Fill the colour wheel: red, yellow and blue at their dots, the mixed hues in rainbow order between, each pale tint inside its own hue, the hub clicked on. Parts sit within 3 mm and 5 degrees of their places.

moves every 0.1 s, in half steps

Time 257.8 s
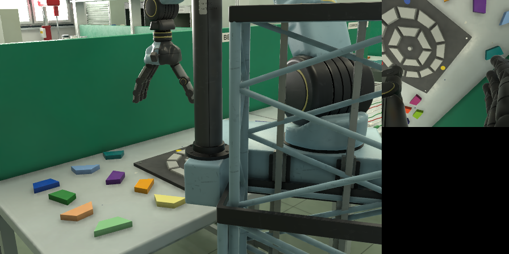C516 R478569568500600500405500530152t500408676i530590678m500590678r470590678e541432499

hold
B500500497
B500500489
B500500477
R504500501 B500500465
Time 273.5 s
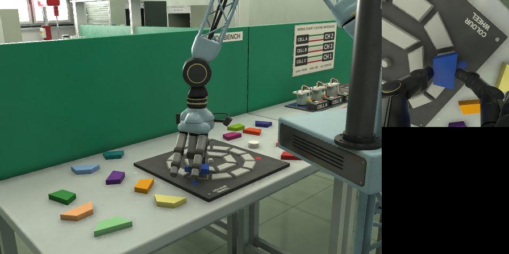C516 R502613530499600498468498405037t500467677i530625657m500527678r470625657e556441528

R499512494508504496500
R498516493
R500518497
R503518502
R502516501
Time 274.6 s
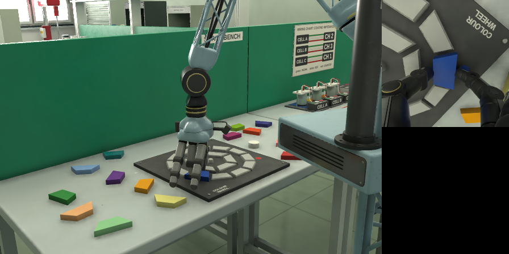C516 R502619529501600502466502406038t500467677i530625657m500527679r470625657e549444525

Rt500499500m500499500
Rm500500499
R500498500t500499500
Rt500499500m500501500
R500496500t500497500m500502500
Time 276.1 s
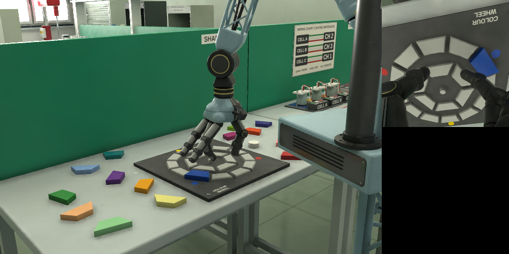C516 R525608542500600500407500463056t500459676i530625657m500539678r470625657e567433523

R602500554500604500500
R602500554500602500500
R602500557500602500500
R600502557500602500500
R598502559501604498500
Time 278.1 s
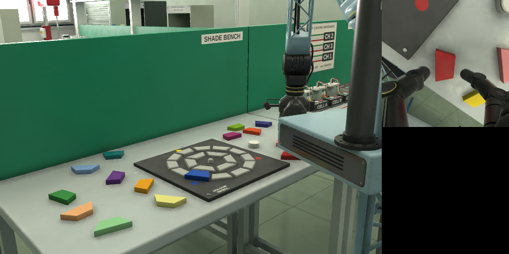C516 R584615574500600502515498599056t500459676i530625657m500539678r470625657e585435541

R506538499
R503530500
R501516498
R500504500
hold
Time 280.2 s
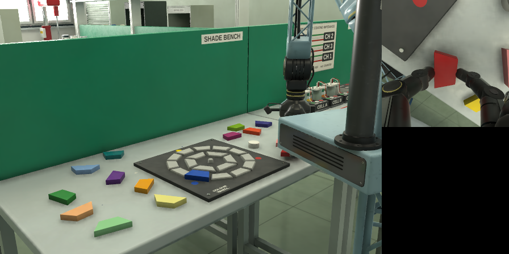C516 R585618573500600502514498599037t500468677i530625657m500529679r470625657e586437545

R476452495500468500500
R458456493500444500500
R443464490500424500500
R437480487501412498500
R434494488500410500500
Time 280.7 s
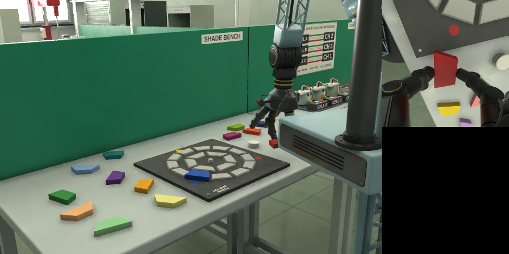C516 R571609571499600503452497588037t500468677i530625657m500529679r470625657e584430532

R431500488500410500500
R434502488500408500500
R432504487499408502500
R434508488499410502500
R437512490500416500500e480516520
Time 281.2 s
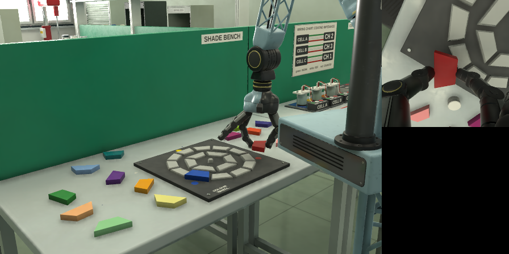C516 R553610567498600500402498521037t500468677i530625657m500529679r470625657e582432534

R441514488500424500500e477516520
R454516491499442502500e484516521
R472514497499462502500e490514517
R488508499499482502500e497508510
R496502499e502502504
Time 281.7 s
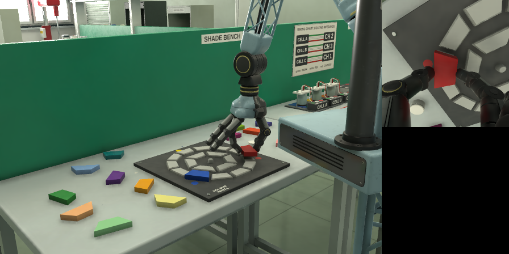C516 R545613566498600499402498482037t500468677i530625657m500529679r470625657e577436538

Re503500502
hold
R500502500
R500512500
R502522501502502501500
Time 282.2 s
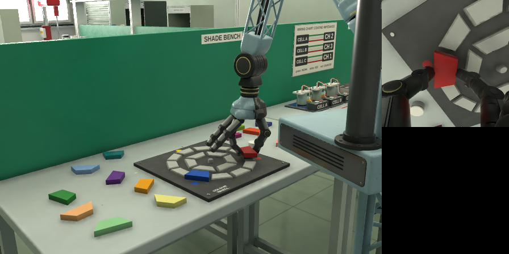C516 R545615566498600499402497482037t500468677i530625657m500529679r470625657e577436539

R502526501
R500522500
R500512500
hold
hold
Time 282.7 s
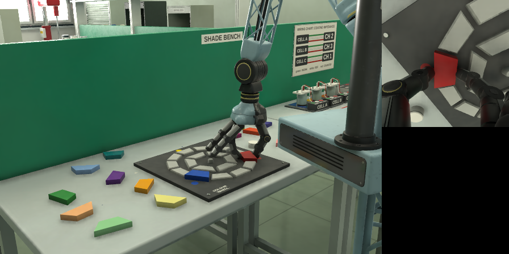C516 R545619566497600500402497483037t500468677i530625657m500529679r470625657e574439542

hold
Rt500504499m500496499
Rt500501500m500499500
Rt500499500m500501500
hold
Rt500499500
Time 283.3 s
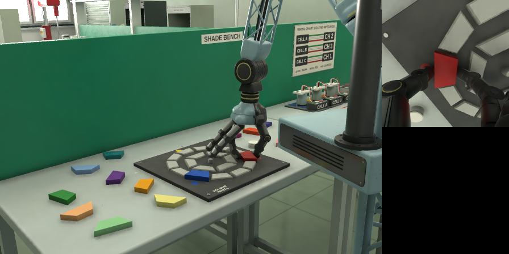C516 R545619566497600500402497483040t500467677i530625657m500531680r470625657e574439542

R500498500t500499500m500501500
R500496500t500496500m500503500
R500494500t500493499m500506499
R500484500t500492499m500508499
R504470501500498500500m500506499
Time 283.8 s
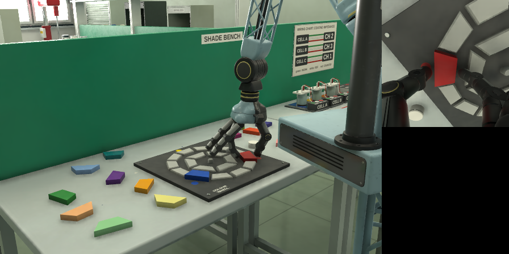C516 R545617566497600500402497483051t500462676i530625657m500536679r470625657e575438541

R524462508500496500500t500497499m500503499
R550462520500492500500
R582470537500488500500e564478495
R608482546500484500500e558484499
R618492549500482500500e550492507
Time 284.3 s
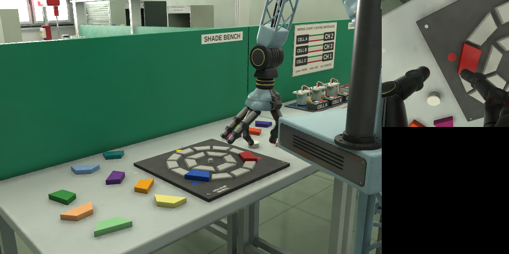C516 R561609573497600500404497474057t500459676i530625657m500539678r470625657e589432538

R620498550498482499500e543498512
R618504549500484497500e536504519
R617510551501484498500e529508524
R616512549501482498500e524512528
R611516549501482498500e529516534
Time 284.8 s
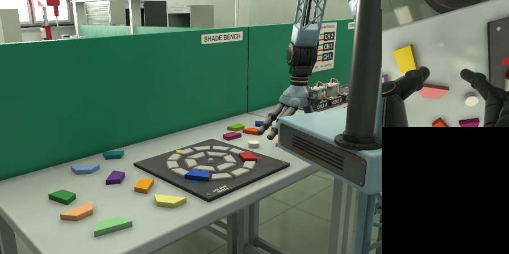C516 R593610586497600499409497458057t500459676i530625657m500539678r470625657e601433544

R600520543501484498500t500501500e541520538
R579520532501488498500
R553516522501492498500
R524508511
hold
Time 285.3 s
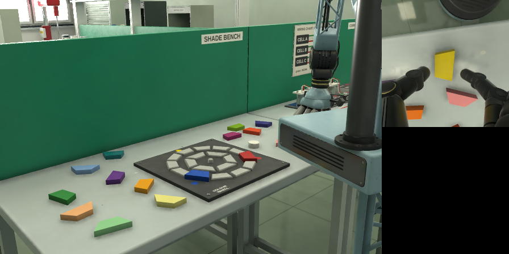C516 R611614594497600499414497450056t500459676i530625657m500539678r470625657e611437552

R500500500
hold
R500506500
R499522502
R499536504
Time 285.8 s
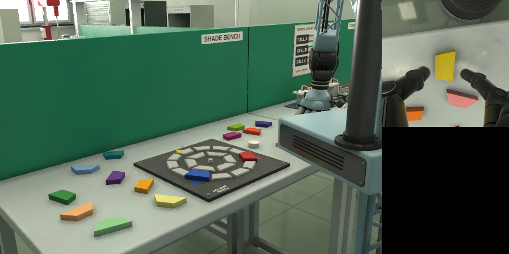C516 R611616594498600499414497450056t500459676i530625657m500539678r470625657e610438554

R499536504
R499528502
R498516499500500500500
hold
hold
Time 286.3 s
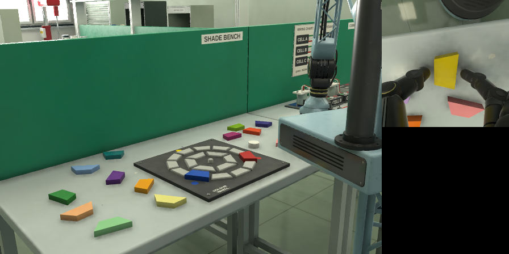C516 R611622595498600499413498450056t500460675i530625657m500539678r470625657e610443560

Rm500492500
Rt500512500
Rt500513500m500492500
Rm500492500
Rt500507500m500493500
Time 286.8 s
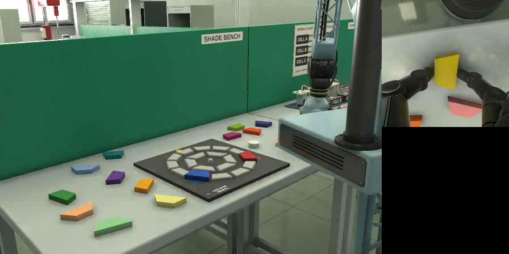C516 R611622595498600499413498450039t500469676i530625657m500531678r470625657e610443559

Rm500492500
Rm500491499
Rm500489498
Rm500488497
Rm500487497
hold
Rm500487496
R500500500
R501486498
R498468499
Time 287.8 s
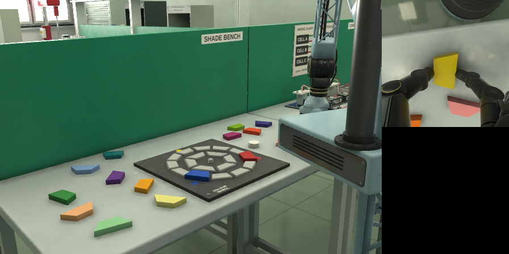C516 R611621595498600499414498450037t500467677i530625657m500528679r470625657e610442558

R477454498500508500500m500496499
R448452496500518500500m500493499
R418460493500528500500m500490498e445474456
R400466493500534500500m500487497e449480462
R393476492498536499500e457488470
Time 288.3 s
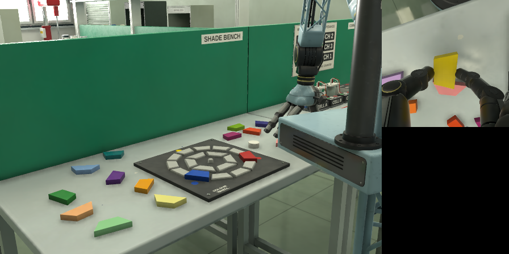C516 R598611593498600500407498464038t500468677i530625657m500528679r470625657e600434547

R392488491498536499500e462498484
R392498491499536502500e464504495
R393500489500536503500e466506499
R394500491502536501500e467508500
R396500492500534500500e460510497
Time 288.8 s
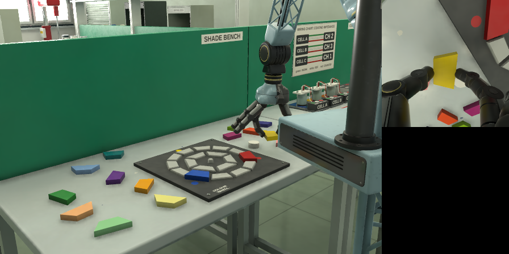C516 R569608591498600500400498497037t500467677i530625657m500528679r470625657e589435544

R396500492499534502500e443512492
R393500492499536502500e432512484
R392498491500538500500
R387500490502538501500
R384500491502538501500
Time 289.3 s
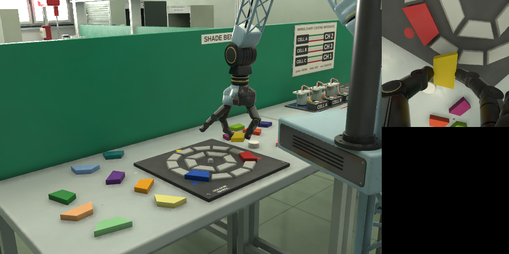C516 R540608589499600501405499531037t500467677i530625657m500527679r470625657e571439539

R380504490500540503500
R371508488499542502500
R370512490500544500500
R373514489500542500500
R396514489502534501500
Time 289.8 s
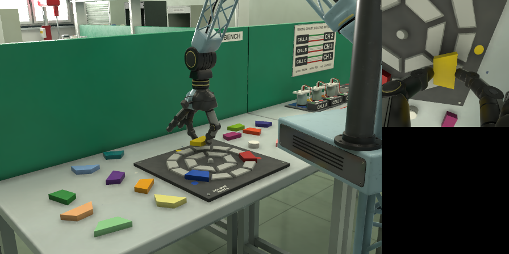C516 R503611586499600501427499568037t500467677i530625657m500527679r470625657e548448532

R428514493502524501500
R460510497502514501500
hold
hold
hold
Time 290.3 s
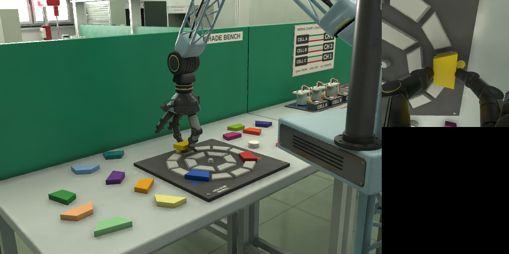C516 R493613585499600502436498577037t500467677i530625657m500527679r470625657e540453529

R500500500
R500502500
R501508498498500499500
R501514498
R501518498500500497500
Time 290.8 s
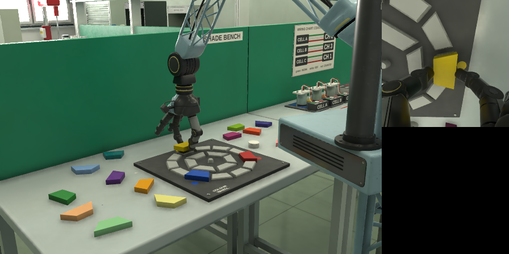C516 R493615584500600501436499576037t500467677i530625657m500527679r470625657e540454530

R502518501
R502518501
R502516501
R501510498
hold
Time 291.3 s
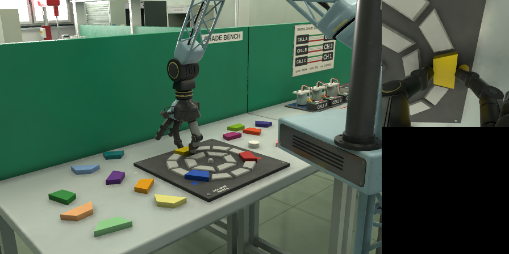C516 R493619584501600501435500576037t500467677i530625657m500527679r470625657e538456531

hold
Rm500497499
Rt500503499m500499499
Rt500499500m500499500
Rm500499500
R500498500m500499500
R500498500t500499500m500501500
R500498500t500498500
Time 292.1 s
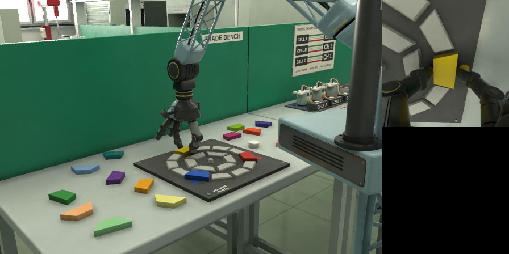C516 R493619584501600501435499576040t500466677i530625657m500529679r470625657e538456531

R500496500t500494500m500506500
R500494500t500492499m500508499
R500482500m500509499
R503470502t500497499m500505499
R517462518e519478494
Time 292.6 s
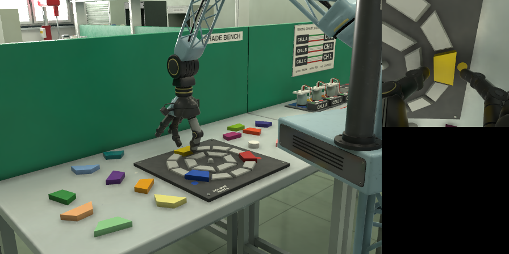C516 R493615585501600501435499576057t500458676i530625657m500538679r470625657e539454530

R535462536499502502500t500501500e528478506
R559470564e540484527
R581482586500504500500e545492546
R592492597500504500500e548498559
R593500600502504501500e547504563
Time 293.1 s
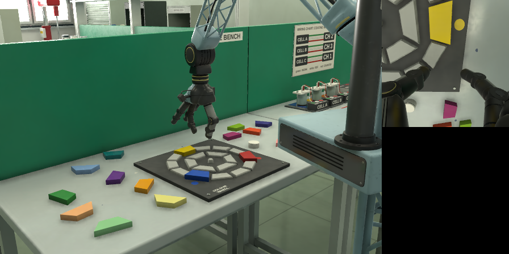C516 R510608602500600501437499578057t500459676i530625657m500539678r470625657e550450538

R594508601502504501500e546512565
R595512599502504501500e545518564
R591516596500504503500e542522564
R581518586502504501500e537524560
R563520565e530522547
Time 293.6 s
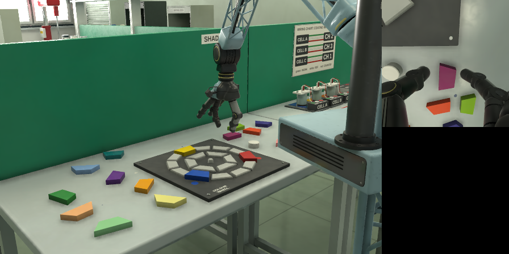C516 R533612628498600502440498580057t500459676i530625657m500539678r470625657e561455555

R543518542500502500500e519518532
R520510520e508510516
R505502506
hold
hold
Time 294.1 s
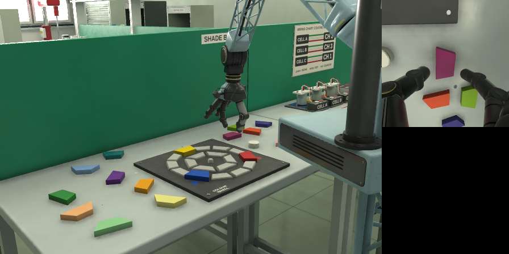C516 R539614634498600502441498580057t500459676i530625657m500539678r470625657e564458560

hold
R498500499
hold
R497500498
R498500499
hold
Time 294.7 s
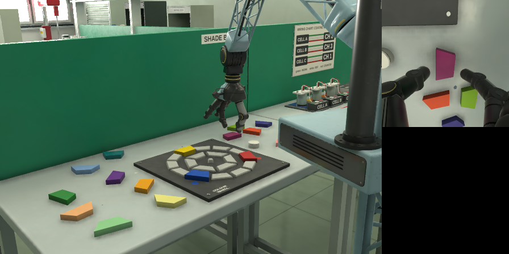C516 R539614634499600502441498580057t500459676i530625657m500539678r470625657e564458560

hold
R500518500
R500536500
R500540500
R500530500
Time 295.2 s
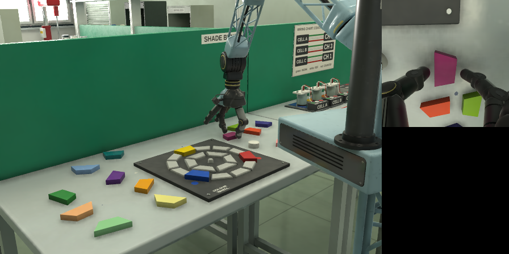C516 R539620634499600501441498581057t500459676i530625657m500539678r470625657e562461563

R501516498502500501500
hold
hold
Rm500491500
Rt500513499
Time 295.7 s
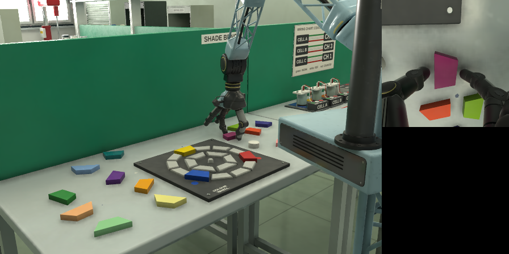C516 R539622634498600502441498581053t500459676i530625657m500535678r470625657e562462563

Rt500514499m500491500
Rm500492500
Rt500508500
Rm500490499
Rm500489498
Rm500487497
hold
Rm500487497
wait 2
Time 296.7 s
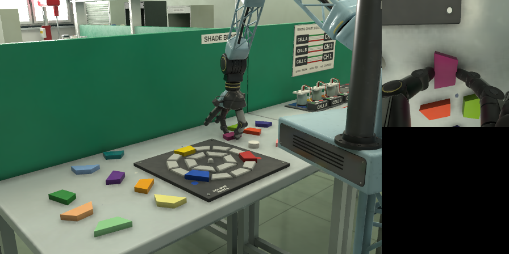C516 R539622634498600502441497581037t500469677i530625657m500529679r470625657e562462563

R500486500
R501468496
R502454474500496500500
R502452447500490500500
R503454412500482500500
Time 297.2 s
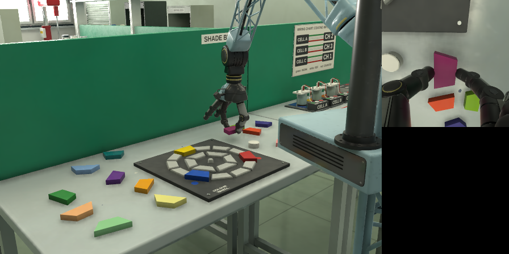C516 R539613626498600502437497577037t500468677i530625657m500529679r470625657e565455557

R506462382500476500500
R509478364500472500500
R509492359498470499500
R509500359498472499500
R507502358498472499500
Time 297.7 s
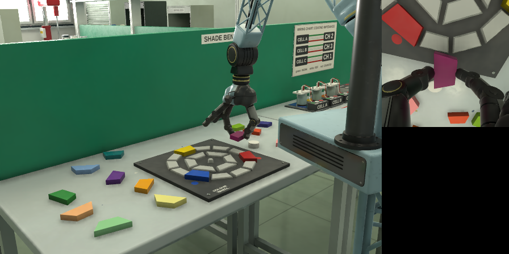C516 R541609593497600502420496561037t500468677i530625657m500528679r470625657e571439540

R508504356498472499500
R507508358498472499500
R507514368498472499500
R507516380498476499500
R506514409498482499500
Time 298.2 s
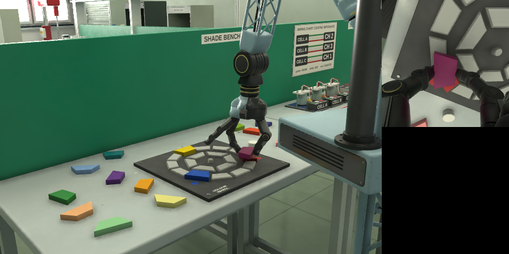C516 R543612554497600502407497537037t500468677i530625657m500528679r470625657e570433527

R504512438497488500500
R502508471497494500500
hold
R500500500
hold
hold
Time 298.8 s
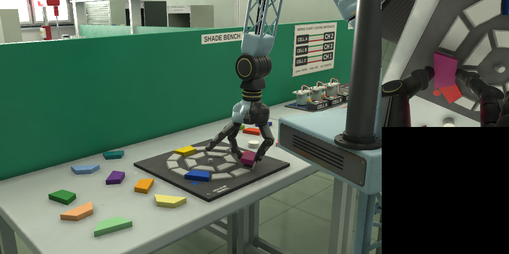C516 R544613549497600501406497533037t500468677i530625657m500528679r470625657e569433525

hold
R502500501
hold
R502500501
hold
hold
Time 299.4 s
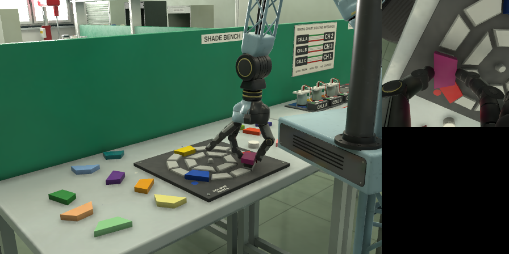C516 R544613549497600501406497534037t500468677i530625657m500528679r470625657e569433526

R499512502500500497500
R500524503498502496500
R499526502
R500518500
R501510498
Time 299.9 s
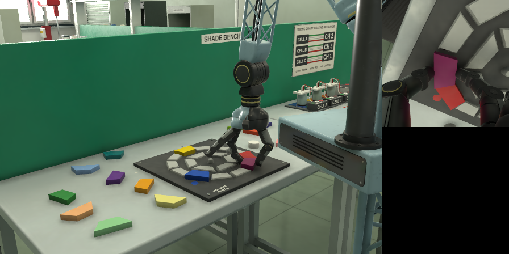C516 R544618549499600500406499534037t500468677i530625657m500528679r470625657e565436529

hold
hold
hold
Rt500505499m500497499
Rt500502500m500499500
